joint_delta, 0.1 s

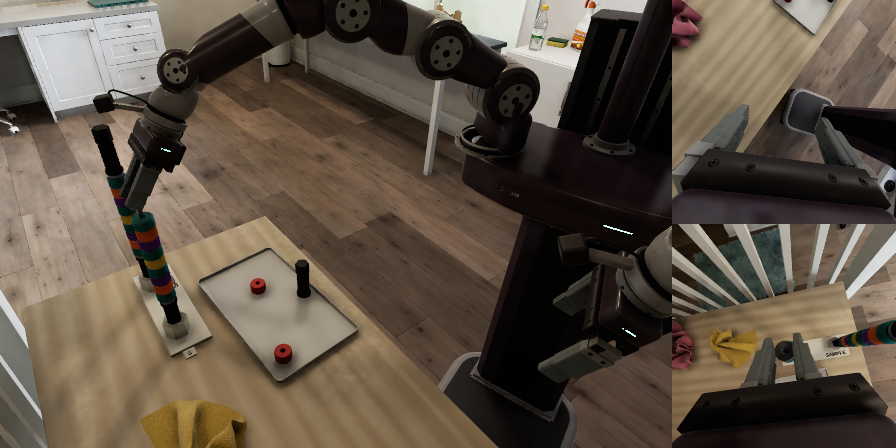R joints 43 58 -3 61 24 35 139, 583 -596 353, 54 -17 -83, -31 -95 -1, 27. L joints -6 31 -3 117 38 41 77, 420 60 327, -5 -40 -92, -98 -16 12, 94. Torso joints 813. Base. Camera 873 60 763, -63 -49 -60, -61 79 0

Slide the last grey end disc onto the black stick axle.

R499505500496490501507474 L500500500500500500500500 B500500500
